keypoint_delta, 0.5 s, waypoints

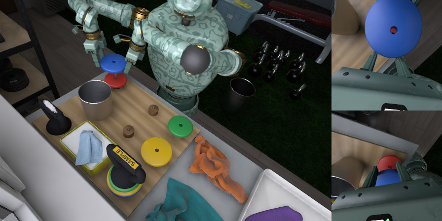R -216 633 775, 14 99 -2, 14 0 99, 51. L -84 637 757, -27 96 3, 13 0 99, 51. Base. Camera 782, 11 77 62, 99 -15 0

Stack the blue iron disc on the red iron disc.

R507505501502500505502499496 L501500503493498497493498506 B500500500
